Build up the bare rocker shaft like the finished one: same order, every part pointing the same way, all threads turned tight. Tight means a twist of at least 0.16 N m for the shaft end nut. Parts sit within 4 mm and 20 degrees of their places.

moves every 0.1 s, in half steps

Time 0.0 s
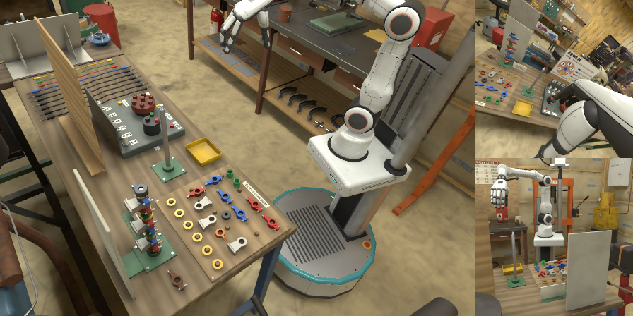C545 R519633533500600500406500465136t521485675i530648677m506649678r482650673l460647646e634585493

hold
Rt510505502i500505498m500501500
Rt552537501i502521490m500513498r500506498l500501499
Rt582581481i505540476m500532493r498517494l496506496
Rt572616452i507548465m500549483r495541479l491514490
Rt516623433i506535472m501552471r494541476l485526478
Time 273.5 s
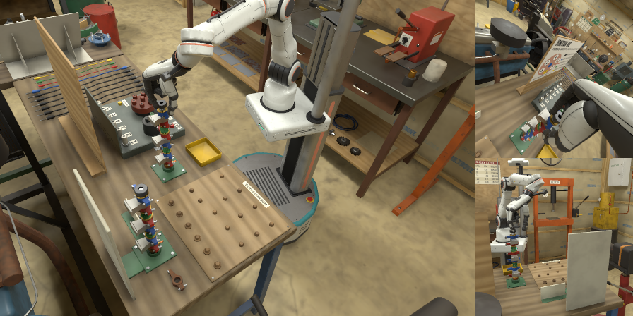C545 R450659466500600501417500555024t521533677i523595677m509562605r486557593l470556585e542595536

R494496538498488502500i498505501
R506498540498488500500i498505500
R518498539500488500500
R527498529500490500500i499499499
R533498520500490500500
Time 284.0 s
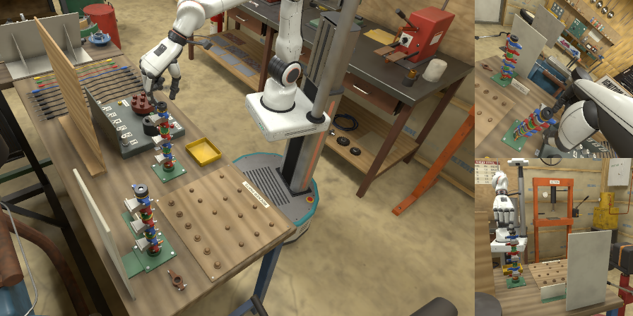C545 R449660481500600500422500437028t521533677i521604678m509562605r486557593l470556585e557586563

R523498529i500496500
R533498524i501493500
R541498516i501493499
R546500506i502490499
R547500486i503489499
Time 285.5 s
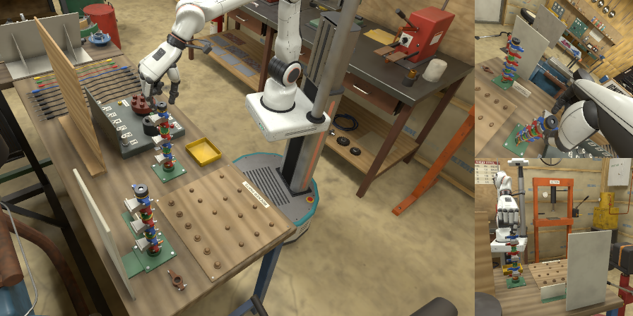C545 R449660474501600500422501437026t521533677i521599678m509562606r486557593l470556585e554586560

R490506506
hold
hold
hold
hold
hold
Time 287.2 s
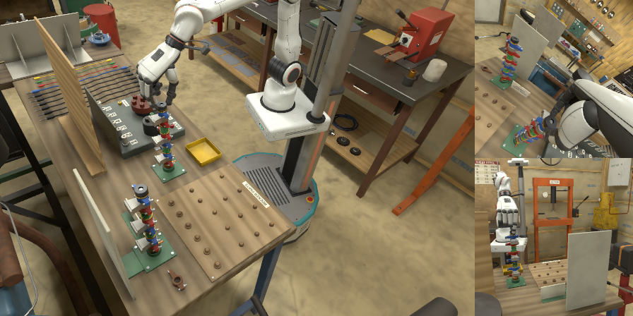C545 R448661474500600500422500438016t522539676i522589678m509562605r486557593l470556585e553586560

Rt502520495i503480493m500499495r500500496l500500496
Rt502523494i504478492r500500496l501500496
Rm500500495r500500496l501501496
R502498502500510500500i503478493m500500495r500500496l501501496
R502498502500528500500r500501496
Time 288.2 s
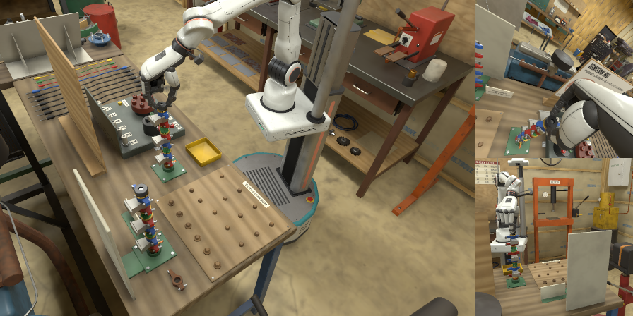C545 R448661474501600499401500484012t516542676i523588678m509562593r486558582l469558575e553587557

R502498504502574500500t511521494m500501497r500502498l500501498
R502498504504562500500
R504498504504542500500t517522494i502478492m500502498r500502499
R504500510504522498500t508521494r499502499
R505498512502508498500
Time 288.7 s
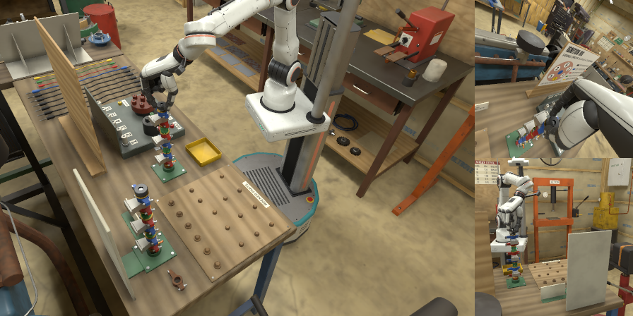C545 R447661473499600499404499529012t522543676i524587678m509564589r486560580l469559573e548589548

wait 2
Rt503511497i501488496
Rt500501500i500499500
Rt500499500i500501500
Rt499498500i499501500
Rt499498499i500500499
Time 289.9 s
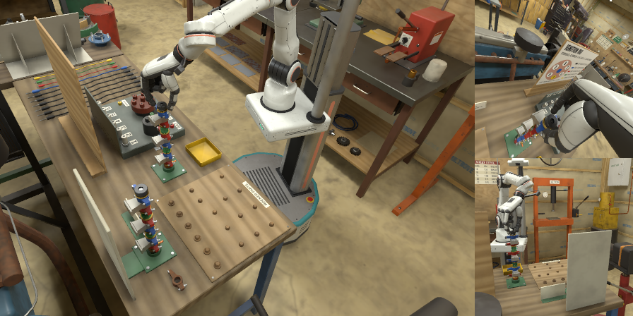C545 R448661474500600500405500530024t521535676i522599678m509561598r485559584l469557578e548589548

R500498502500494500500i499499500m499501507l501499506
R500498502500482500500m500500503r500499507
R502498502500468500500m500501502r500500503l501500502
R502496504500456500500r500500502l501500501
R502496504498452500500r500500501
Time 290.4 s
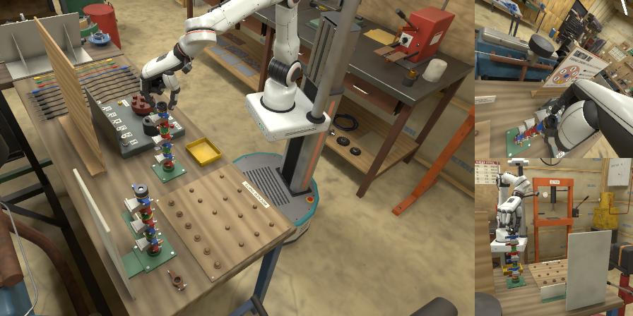C545 R448662474500600501400500508024t521535677i522598678m509562604r486558593l470556584e550588552

R502496504498458502500m500500501
R502496504498472502500
hold
R500498504498498500500
hold
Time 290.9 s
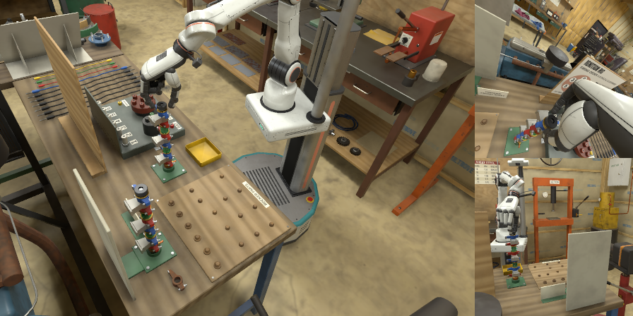C545 R448661474500600500401500487024t521535677i522598678m509562605r486557593l470556584e553587556

hold
hold
Rt500502500i500498500
Rt500505500i500495500
Rt500505500
Rt500505500i500495500
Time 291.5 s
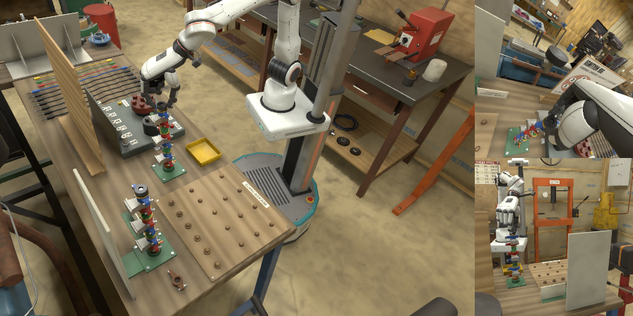C545 R448661474500600500401500487018t522539677i522595678m509562605r486557593l470556584e553587556

Rt499500500i500495500
Rt500499500i500495500
Ri500494500
Rt500505499i500495499
Rt501513497i501489496m500500496r500500497l500501497
Rt501519495i502484494r500500496l501500496
R502498502m500500495r500500496l501501496
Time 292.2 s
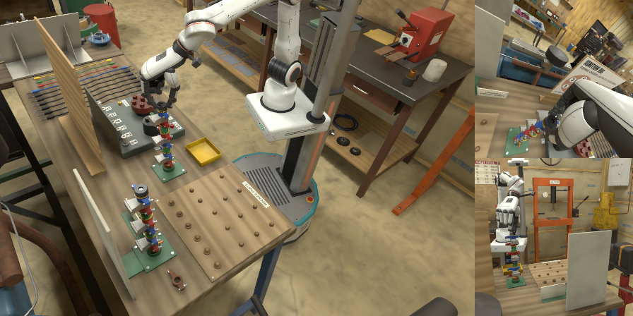C545 R448662474500600500401500487014t521540676i522589678m509562602r486558591l470556582e553587556

Rt501514497i502486496m500500495r500500496l501501496
R502496502500502500500t501512497i502489497r500501496
R502498502500512500500t501510498i501490498m500500496r500501496l501501497
R502498502500526500500m500500496r500501496l500501497
R502498502500544500500m500500496r500501496l500501497
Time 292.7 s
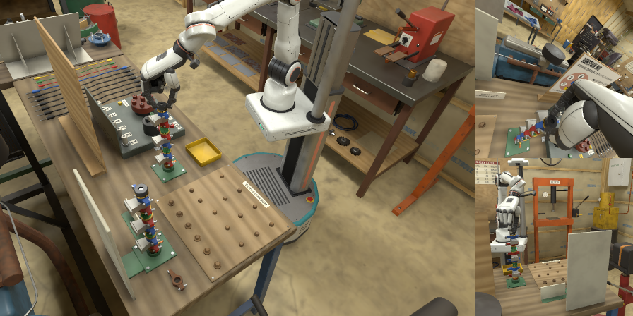C545 R448662474500600500400500493014t520541676i522590678m509562597r486558585l470557577e552587555

R502498504500558500500t503511498i501489497m500500496r500501496l500501497
R502500506502564500500t503511497i502487496m500500496r500501497l500501497
R502500506502564500500t503513497i502485495m500501496r499501497
R502498502502564498500t503516496i503483495r499502498
R502498502502564498500t505518495i503482494m500502498
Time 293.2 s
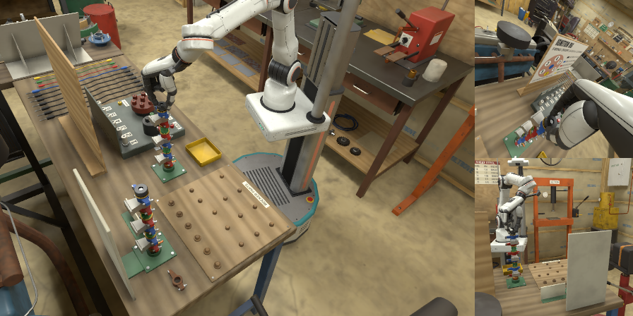C545 R448661474499600499414500551013t518542676i523589678m509563590r486560580l469559573e544592542

R502500500502554498500t507521494i502480493
R504500502502540498500t510523494i502479493
R504498502500522498500t514523494
Rt516523494
hold
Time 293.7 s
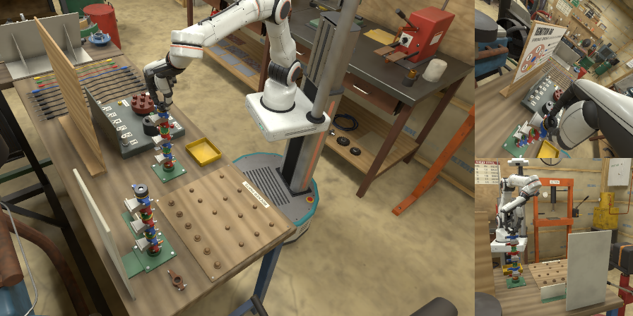C545 R447661474499600500433500574012t512542676i524588678m509564589r485561580l469559573e538596534

Rt518523494
Rt514519496i501483495
Rt506507499i500494498
Rt500499500i500501500
Ri500501500
Rt500498500i500501500
Rt500497500i500501500
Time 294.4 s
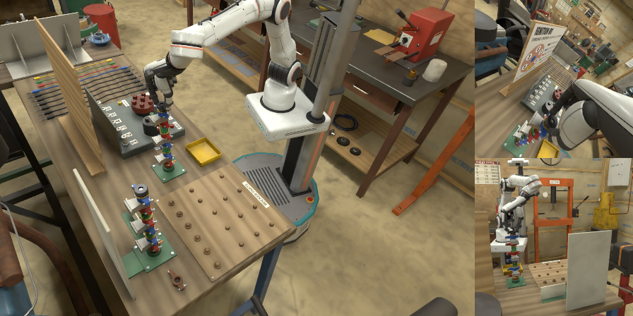C545 R448661474499600500433500575016t512541676i524592678m509564589r485561580l469559573e538597534

Rt501494500i500503500m500499502r500499501l500499501
Rt505494501i499506500m500499507r500500505l501497504
Rt507496501i498507500m500497510r500498505l501496505
Rt507498501i498504500m500498511r500498509l501498507
R502498504m499500508r500499506l501499505
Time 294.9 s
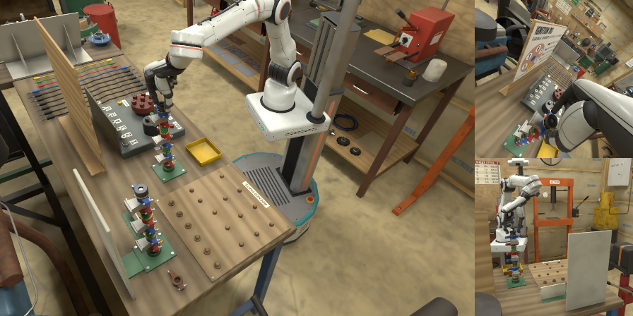C545 R448662474500600500433500575025t519534677i522599678m509561600r486558588l469555579e538597534

Rm499500506r500500505l501499504
Rt501500500i500499500r500500503l501500502
Rr500500503l501500503
Rm500501501
Rm500501501r500499502
hold
Rr500499501
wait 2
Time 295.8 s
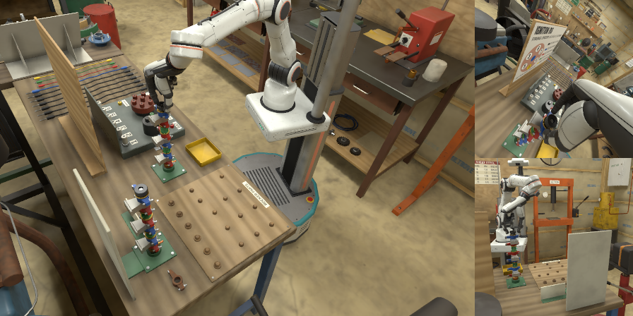C545 R448662474500600500433500575025t521534677i522599678m509562605r486557594l470555584e538597534

R500498506
hold
hold
R502496502
hold
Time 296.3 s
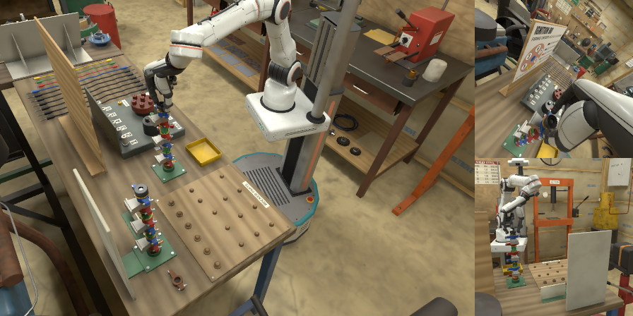C545 R448661474500600500433500575025t521534677i522599678m509562605r486557594l470555584e538597534

R502488502t501496500i500504500
R502468504t501490500i500510500
R506448508500498500500t500485500i499515500
R515436515500492500500t500483500i499517500
R533434526500484500500t500482500i500517500
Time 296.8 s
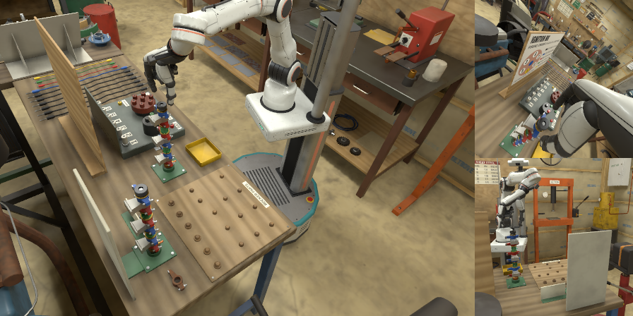C545 R450650476500600500430500572051t521517677i521617679m509562605r486557594l470555584e540595536

R550430540500474500500t500482500i500517500
R566434551500468500500t500482500i500517500
R573444558500468500500t500483500i500517499
R567456553500472500500t500483498i500512499
R554466543500478500500t500487498i500512498
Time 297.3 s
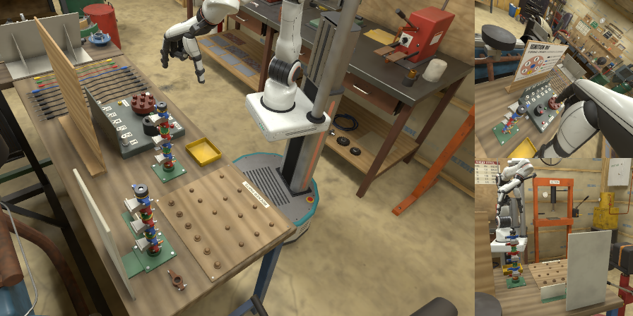C545 R467636489499600499413500550091t521490676i521642678m509562605r486557594l470555584e558586558

R533478528502488498500
R515490513502496498500
hold
hold
hold
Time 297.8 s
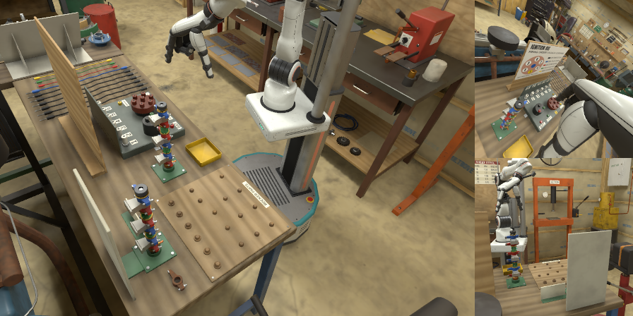C545 R470634491500600500412500547100t521484675i521648676m509562605r486557594l470555584e562585563

hold
hold
R500500502
hold
hold
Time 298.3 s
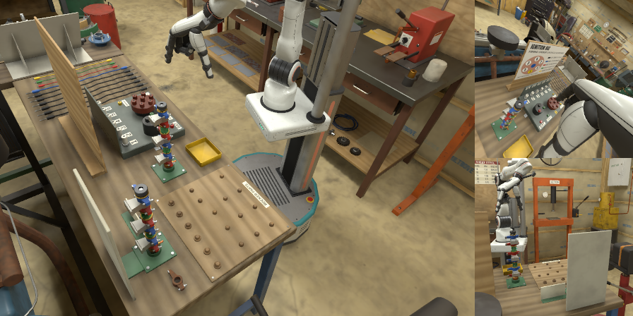C545 R470634491500600500412500547100t521484675i521648676m509562605r486557594l470555584e561585563

R500498502
hold
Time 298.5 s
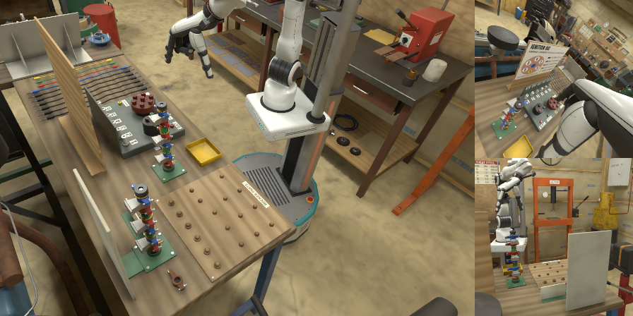C545 R470634491500600500412500547100t521484675i521648676m509562605r486557594l470555584e561585563

hold
hold
hold
hold
hold
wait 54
done
